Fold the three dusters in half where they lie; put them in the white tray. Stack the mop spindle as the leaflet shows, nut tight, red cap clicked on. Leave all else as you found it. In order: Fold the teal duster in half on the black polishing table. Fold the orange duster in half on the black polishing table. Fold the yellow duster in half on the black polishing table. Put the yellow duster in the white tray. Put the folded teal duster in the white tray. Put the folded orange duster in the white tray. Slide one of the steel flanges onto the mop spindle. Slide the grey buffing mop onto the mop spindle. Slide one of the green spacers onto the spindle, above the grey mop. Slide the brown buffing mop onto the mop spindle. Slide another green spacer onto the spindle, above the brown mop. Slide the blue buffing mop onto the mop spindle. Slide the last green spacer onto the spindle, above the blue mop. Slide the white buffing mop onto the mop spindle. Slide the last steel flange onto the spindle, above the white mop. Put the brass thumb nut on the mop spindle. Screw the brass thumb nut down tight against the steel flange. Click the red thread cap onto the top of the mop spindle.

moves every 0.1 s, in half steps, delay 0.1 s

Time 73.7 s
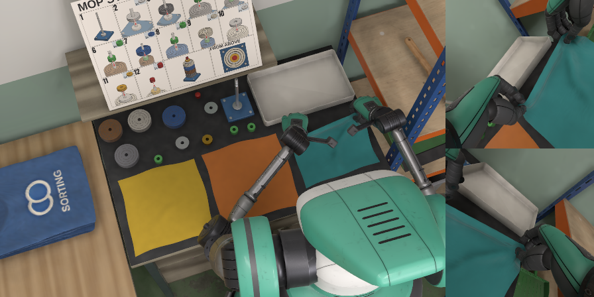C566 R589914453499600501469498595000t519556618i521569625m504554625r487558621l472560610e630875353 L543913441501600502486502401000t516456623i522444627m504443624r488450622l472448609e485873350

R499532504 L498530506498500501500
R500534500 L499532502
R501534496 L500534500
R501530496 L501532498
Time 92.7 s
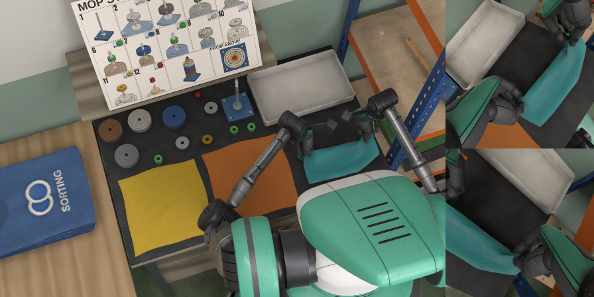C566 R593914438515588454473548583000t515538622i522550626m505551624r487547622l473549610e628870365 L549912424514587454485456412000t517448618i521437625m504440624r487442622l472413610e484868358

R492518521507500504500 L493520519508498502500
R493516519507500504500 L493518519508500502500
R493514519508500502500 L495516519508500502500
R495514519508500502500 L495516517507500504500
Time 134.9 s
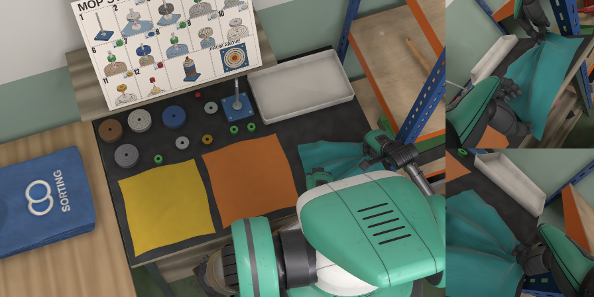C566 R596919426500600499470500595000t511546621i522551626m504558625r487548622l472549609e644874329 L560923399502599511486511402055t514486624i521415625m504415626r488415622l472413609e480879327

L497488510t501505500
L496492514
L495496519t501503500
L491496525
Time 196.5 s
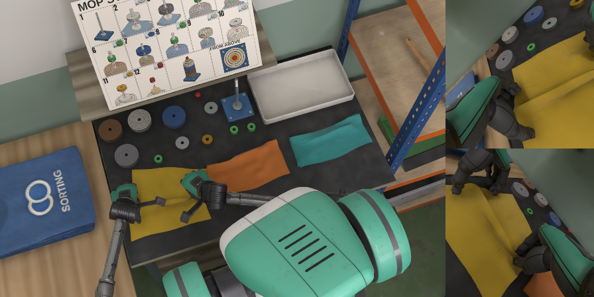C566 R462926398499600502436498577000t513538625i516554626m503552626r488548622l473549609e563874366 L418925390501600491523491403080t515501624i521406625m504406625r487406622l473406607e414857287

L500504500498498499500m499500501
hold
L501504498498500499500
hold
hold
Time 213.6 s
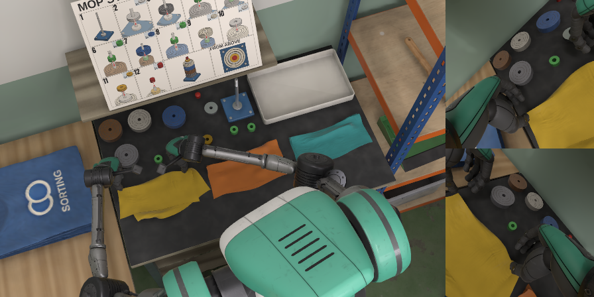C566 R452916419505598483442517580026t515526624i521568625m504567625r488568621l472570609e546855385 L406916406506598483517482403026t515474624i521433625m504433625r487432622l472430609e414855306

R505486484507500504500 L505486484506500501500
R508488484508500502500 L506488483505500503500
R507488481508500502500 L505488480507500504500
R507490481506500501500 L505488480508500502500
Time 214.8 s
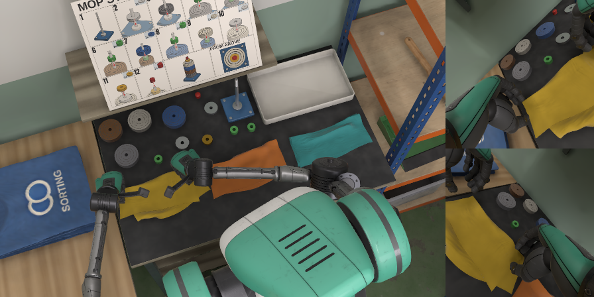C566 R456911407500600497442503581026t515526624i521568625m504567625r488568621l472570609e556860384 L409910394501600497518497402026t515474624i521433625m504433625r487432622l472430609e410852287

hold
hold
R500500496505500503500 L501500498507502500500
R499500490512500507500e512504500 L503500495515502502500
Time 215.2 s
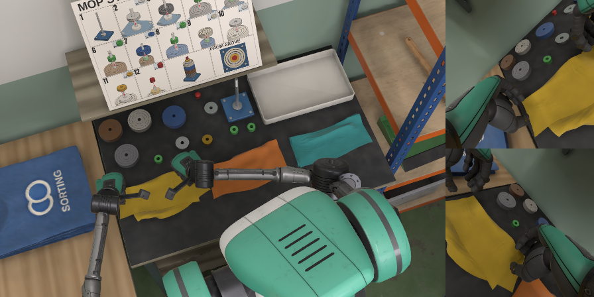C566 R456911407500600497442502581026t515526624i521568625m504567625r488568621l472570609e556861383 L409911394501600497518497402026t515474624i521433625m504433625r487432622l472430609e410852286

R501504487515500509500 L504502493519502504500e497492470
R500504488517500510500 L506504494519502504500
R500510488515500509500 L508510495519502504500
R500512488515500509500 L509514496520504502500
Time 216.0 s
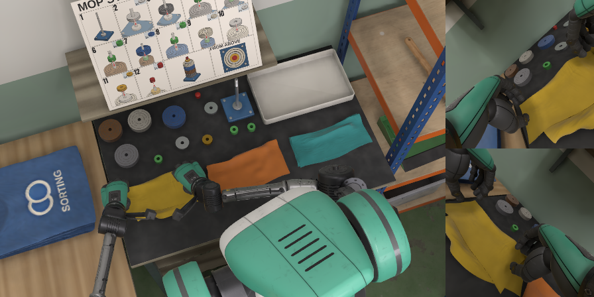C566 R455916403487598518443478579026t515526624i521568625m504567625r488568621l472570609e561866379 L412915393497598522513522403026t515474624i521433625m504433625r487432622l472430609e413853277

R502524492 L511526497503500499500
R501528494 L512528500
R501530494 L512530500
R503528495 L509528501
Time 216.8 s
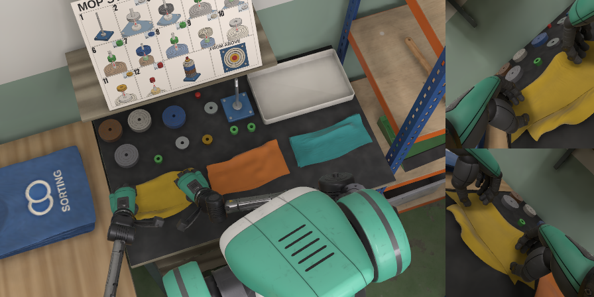C566 R456924401486597520443476578026t515526624i521568625m504567625r488568621l472570609e561868376 L416924393497597524513524404026t515474624i521433625m504433625r487432622l472430609e417858277

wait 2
R500500500 L500500500
Rt499500501 L500502500
R500502500
L499502502
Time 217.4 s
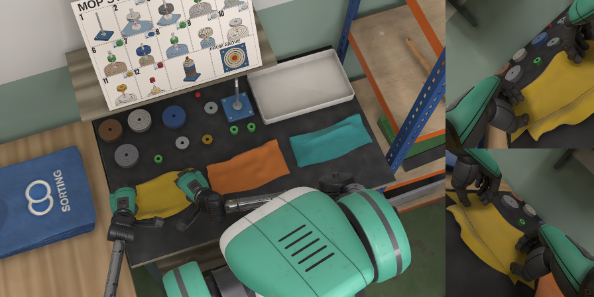C566 R456924401486597520443476578026t515526625i521568625m504567625r488568621l472570609e561868376 L416924393497597524513524404026t515474624i521433625m504433625r487432622l472430609e417859277

L499504502
hold
hold
Rt500500499
hold
Lt500500501
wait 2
R502502501t500499500 L503504499
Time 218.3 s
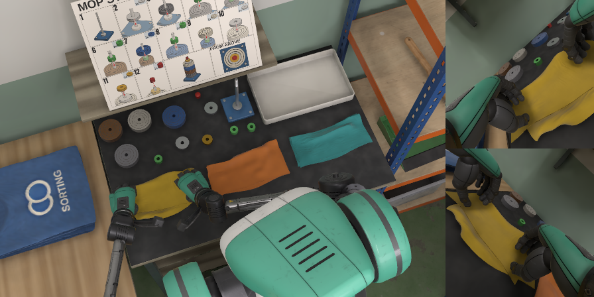C566 R456925401486597520443476578026t515527624i521568625m504567625r488568621l472570609e561868376 L416924393497597524513524404026t515474625i521433625m504433625r487432622l472430609e417859277

R505502503 L508504498
R510502503500502500500t500499501 L512504496
R514502504t499499501 L516504493t502501500
R517502503 L518502494501498503500
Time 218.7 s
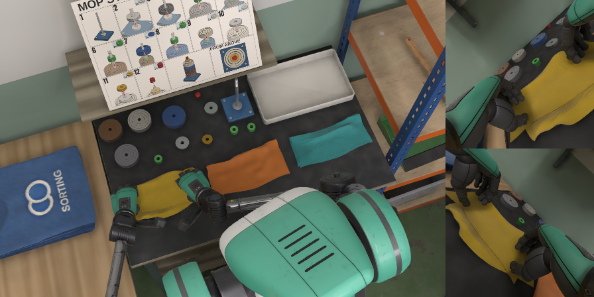C566 R458925401486597520443476579024t516528624i521568625m504567625r488568621l472570609e563868376 L418924393497597524513524404024t514472625i521433625m504433625r487432622l472430609e418859276

R517502503t498497500 L520504494t503503500
R517504503 L519504495
R515504502t497496501 L515504495t502504500
Rt497496501 L512504496
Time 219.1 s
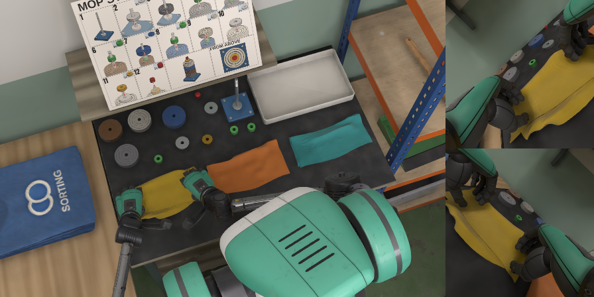C566 R461925402486597520443476579024t516528624i521568625m504567625r488568621l472570609e566868377 L421924392496597524513525404024t515472624i521433625m504433625r487432622l472430609e421861275

R504502500
R504504500500500500500t497495501 Lt502505501
R502504501
Rt497494501
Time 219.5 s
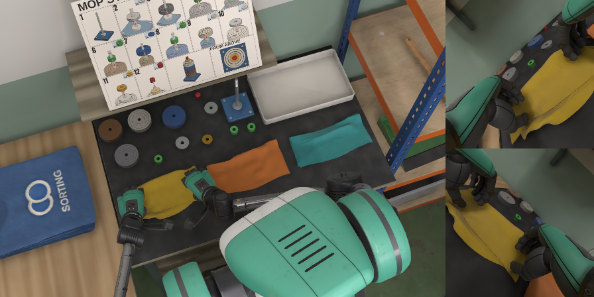C566 R461925402486597520444476579025t515528624i521568625m504567625r488568621l472570609e567868377 L422924392496597524513525404024t515472624i521433625m504433625r487432622l472430609e421862274

R504504500 L504502498
R510504499 L509504496t503506502
R514504497t497494500 L512504496
R516504496 L518504494
R516504496 L519506493498500499500
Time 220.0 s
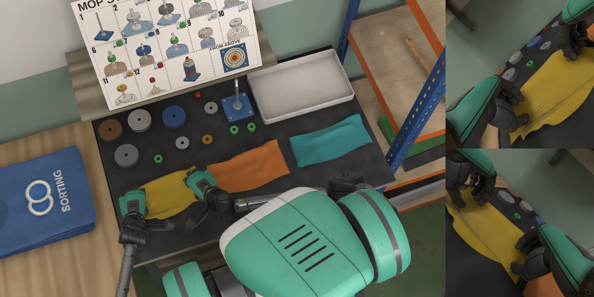C566 R463925401486597520444476579026t514527624i521568625m504567625r488568621l472570609e569868377 L424924391496597524513525404025t515473624i521433625m504433625r487432622l472430609e422862274

R515504498 L519506493
R515504498t499495501 L519506493t502507501
R515504498 L519506493
R511504497 L515506495t503508501
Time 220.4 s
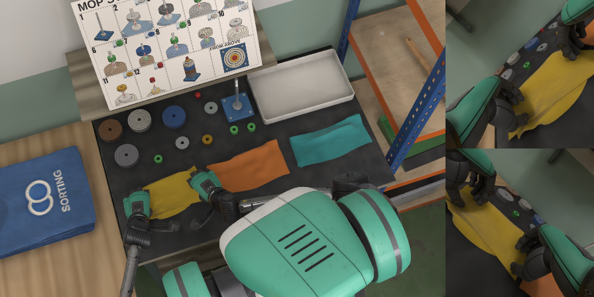C566 R466925401486597520444476579026t515526624i521568625m504567625r488568621l472570609e571868377 L427924390496597524513524404024t514472624i521433625m504433625r487432622l472430609e424863272

Rt498495501 L509506496
hold
R503504499
hold
R503496499 L501496498t504508501
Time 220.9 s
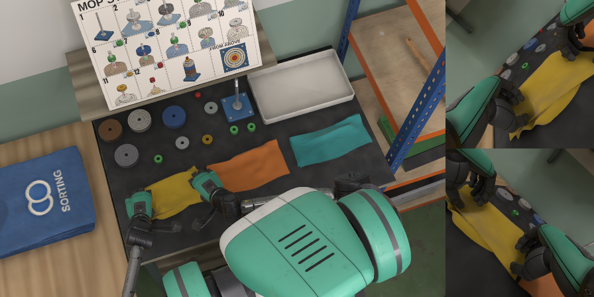C566 R466925401486597520444476579026t515527624i521568625m504567625r488568621l472570609e572868377 L428924390496597524513524404025t515473624i521433625m504433625r487432622l472430609e424864272

R502480501 L501480498
R501468503500498500500 L497468501t502506501
R498464503498498499500t501502500 L495466504498502499500t499499500
R495470509t501504499 L489470507t497495499
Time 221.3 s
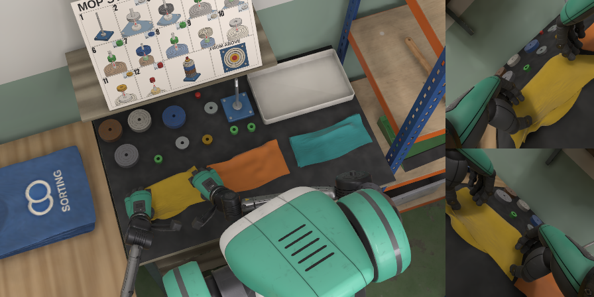C566 R467920401486597519443476579030t513522625i521568625m504567625r488568621l472570609e573867378 L428920390497597524514524404032t518480625i521433625m504433625r487432622l472430609e421861272

R489474514495500497500 L486474512497500498500t497494499
R486478520494500494500t501502499 L479478515492500498500
R482482522491500492500t501501500 L475482518488500497500
R479484527488500493500e469480521 L473486521487500499500t500499500
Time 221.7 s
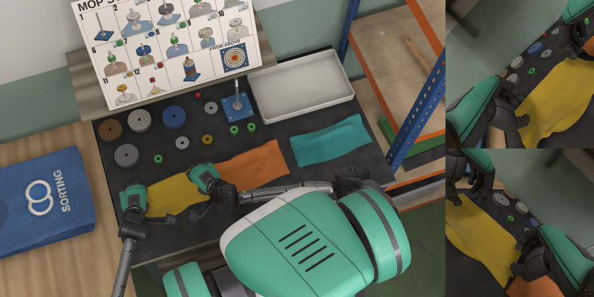C566 R465915404489598516442481579026t515526624i521568625m504567625r488568621l472570609e569865381 L424915392498598519513519403027t515475624i521433625m504433625r487432622l472430609e417858277

R477488530488500493500 L469488524485500498500
R476492532489500491500 L469492524485500498500
R478496529489500491500 L472496523486500496500
R485496521491500495500 L481498516489500498500
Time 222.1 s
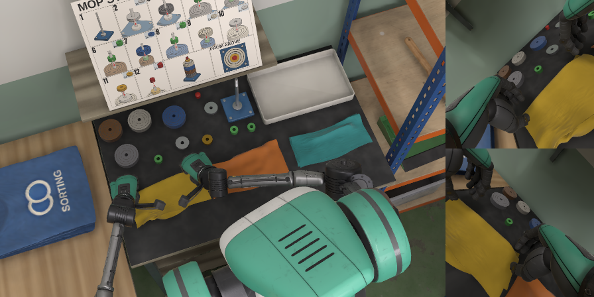C566 R460913410495600507441492581026t515526624i521568625m504567625r488568621l472570609e562861384 L418913397499600508514508401026t515474624i521433625m504433625r487432622l472430609e414857285

L490498508
R499498502
R499498497500500500500
L501498498
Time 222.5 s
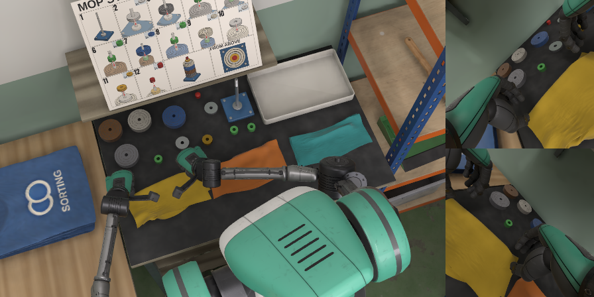C566 R458913412497600504441495581026t515526624i521568625m504567625r488568621l472570609e560861384 L416913398500600505513505401026t515474624i521433625m504433625r487432622l472430609e413857287

R500500500
R500502500t500494500i500506500m500506500r500506500l500506500 L501502503t500505500i500494500m500494500r500494500l500494500
R499506502502502501500t500490500i500510500m500510500r500510500l500509500 L503506507500502500500t500510500i500490500m500490500r500490500l500490500
R497510501503502502500l500508500 L505510510498504499500
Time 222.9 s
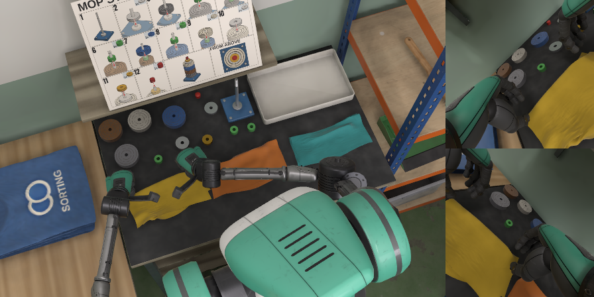C566 R458913412497600504442495581032t515523624i521571625m504571625r488572621l472573609e560861384 L416913398500600505513505401032t515477625i521429625m504429625r487429622l472427609e414857288

R497514501503504502500 L507512511t500505500
R497516501503504502500l500502500 L505514510497502501500
R497518501 L504518509497502501500
R497520501502502501500 L503520507
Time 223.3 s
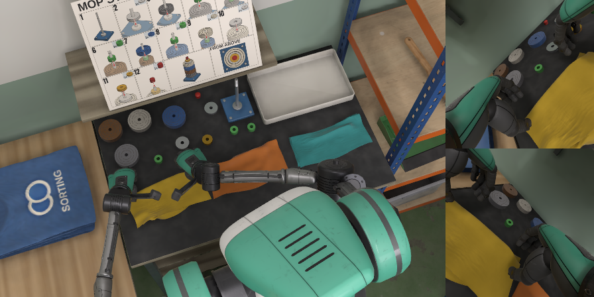C566 R458916412496600507444492582045t515517624i521578625m504577625r488578621l472580609e559862383 L417916401500600503511503401046t515484625i521423625m504423625r487422622l472421609e415858291

R500522500 L502522504500502500500
R501522498 L502522501
R501522498 L500522500
R499522497 L500522500
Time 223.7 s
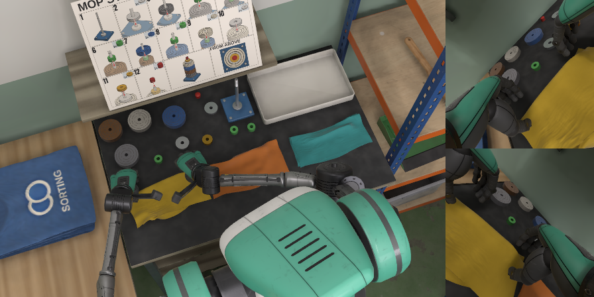C566 R458921412496600507444492583046t515517624i521578625m504577625r488578621l472580609e558863381 L417921401500600503510503401046t515484625i521423625m504423625r487422622l472421609e416860292

R499520497 L499520497
R501516498 L499514497
hold
L500502500
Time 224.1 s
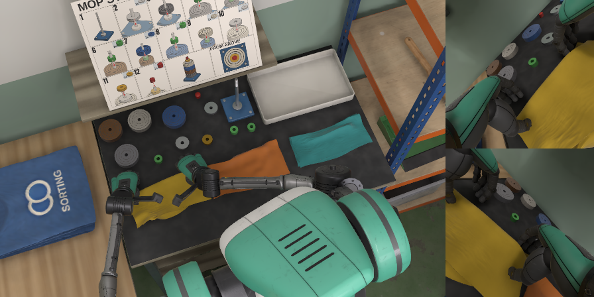C566 R457925412496600507444492583046t515517624i521578625m504577625r488578621l472580609e558864380 L417924401500600503510503401046t515484625i521423625m504423625r487422622l472421609e417861292

hold
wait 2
R500502500 L500500500
L500502500
R500502500 L500504500
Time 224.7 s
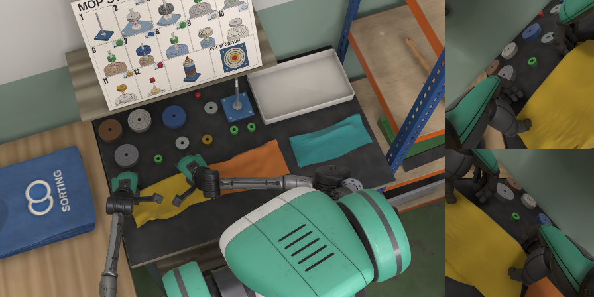C566 R457925412495600507444492583046t515516624i521578625m504577625r488578621l472580609e558864380 L417925401500600503510503401046t515484625i521423625m504423625r487422622l472421609e417861292

hold
R500502500 L500502500
L500502500
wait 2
R500502504
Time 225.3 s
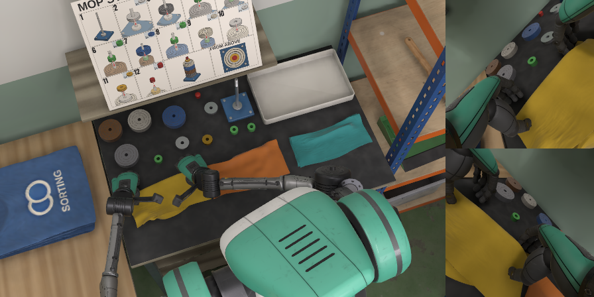C566 R457925412495600507444492583046t515517624i521578625m504577625r488578621l472580609e558864380 L417925401500600503510503401046t515484625i521423625m504423625r487422622l472421609e417861292

R499502509 L500502500
R496502514
R495502516
R494502517 L500504500
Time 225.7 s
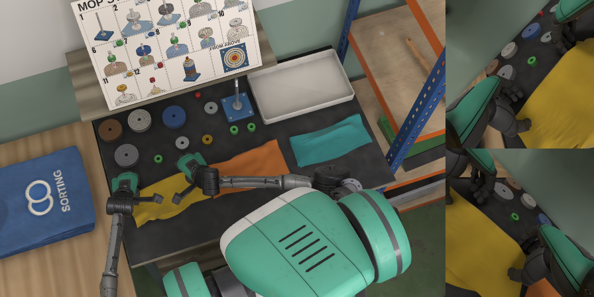C566 R457925414495600507444492583047t515515624i521578625m504577625r488578621l472580609e557864380 L417925401500600503510503401045t515484624i521423625m504423625r487422622l472421609e418861292

R495500520
R493500519502500501500 L500502500
R495500516t499503500
R497500512
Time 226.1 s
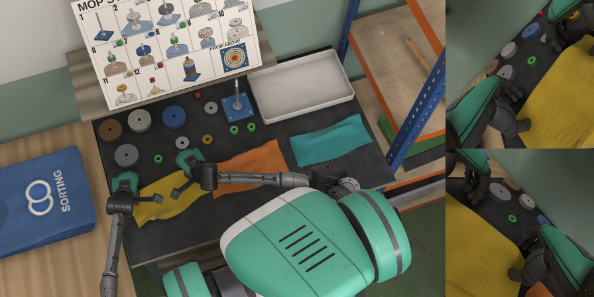C566 R456925418495600507444492583047t515515624i521578625m504577625r488578621l472580609e555863381 L417925401500600502510502401046t515484624i521423625m504423625r487422622l472421609e417861293

hold
hold
hold
R498502499498500499500t500506500i500496500m500495500r500495500l500494500 Lt500494500i500505500m500505500r500505500l500505500
R500502500495500497500t500505500 L501504498497500501500
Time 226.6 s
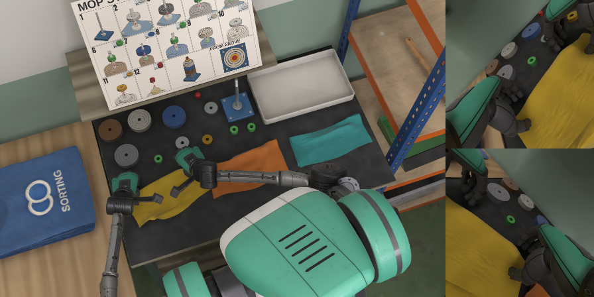C566 R456925419495600507444491583045t515517624i521577625m504577625r488578621l472580609e555862381 L417925401500600502510502401045t515484624i521423625m504423625r487422622l472421609e418861292

R499504502493500496500t500505500i500496500m500495500r500495500l500494500 Lt500494500i500505500m500505500r500505500l500505500
R499504502495500497500t500505500i500496500m500495500r500495500l500495500 L501504498t500494500i500505500m500505500r500505500l500505500
R500502500496502495500i500496500m500495500r500495500l500494500 L499504497i500505500m500505500r500505500l500505500
R500502500t501505500i500496500m500495500r500496500l500495500 L499504497t501494500i500505500m500505500r500505500l501505500
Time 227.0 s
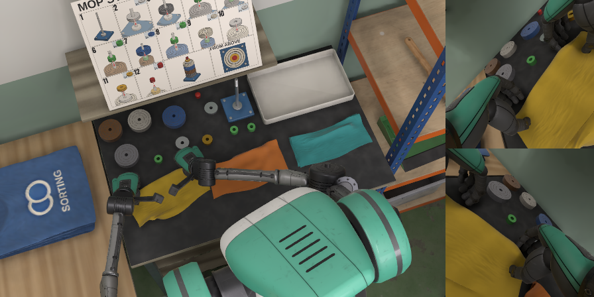C566 R456925418498600503444496583034t514521625i521572625m504570625r488571621l472571609e553862381 L417925400500600501510501401034t514480625i521430625m504430625r487429622l472428609e417861292

R500502500497500498500t500506500i500496500m500495500r500496500l500495500 L499504497t501493500i500505500m500505500r500506500l501505500
R500502500t500506500i500496501m500495500r500496500l500495500 L500504496i500505500m500505500r500506500l500505500
R500502500t501506500i500496501m500495500r500496500l501495500 L499504495t500492499i500505500m500505500r500506500l500505500
R501502498t500507500i500495500m500495500r500496500l501495500 L499504495t500492499i500505500m500505500r500506500l500505500
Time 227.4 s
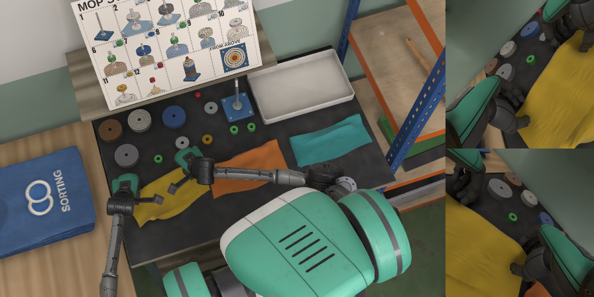C566 R456926418500600501445499583024t515526625i521567626m504563625r488565621l472564609e553862381 L417925399500600501510501401024t514476625i521437625m504437625r487437622l472435609e417861291

R503502495t500507500i500493500m500495500r500496500l500495500 L500504493t500492499i500505500m500505500r500506500l500505500
R506502494t500508499i500493499m500495499r500496500l500495500 L500504493i500505500m500505500r500506500l500505500
R507502492t501508499i500493500m500495500r500496500l500495500 L500504493t501494500i500505500m500506500r500506500l500505500
R506502490t500507499i500494500m500495500r500496500l500495500 L500502493t500495500i500505500m500506500r500506500l500505500
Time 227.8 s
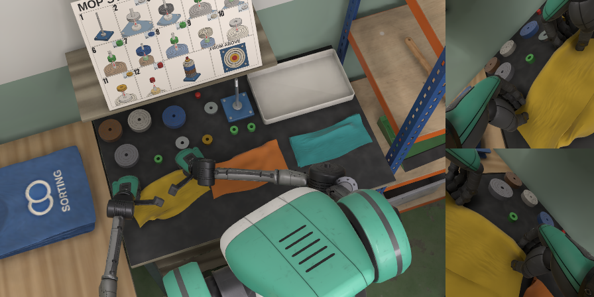C566 R457926417499600501445499583009t515533625i521559625m504557625r488560621l472558609e554862381 L418925398500600501510501401011t515469624i521443626m504443626r487444622l472441609e417860290

R507502488t500505500i500494500m500495500r500495500l500495500 L501502491t500495500i500506500m500506499r500506500l500505500
R507502488t500505500i500493499m500494500r500495500l500495500 L501504491t500494500i500506500m500507500r500506499l500505500
R505502491t500505500i500493499m500494500r500495500l500495500 Lt500494500i500507499m500506500l500505500
Rt500507499i500493498m500495499r500495500 Lt500494500i500506498l501504500
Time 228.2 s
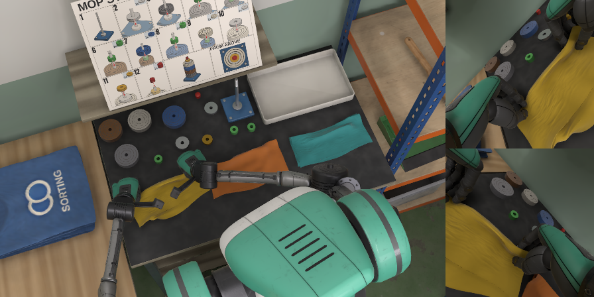C566 R458926415499600501445499583000t515538625i521553626m504554627r488554622l472552609e556863381 L418925397500600502510502401001t515464625i521448626m503448627r487452622l472447609e416860288

Rt500507499m500498498r500495500 Lt500492499m501503498
Rt501511496i499493497m500494497r500495500 Lt500491499
Rt502518493i498489496m501492496 Ll500501500
Rt502523490i498485494m501490496 L499504497t500489496i500503499m500507497
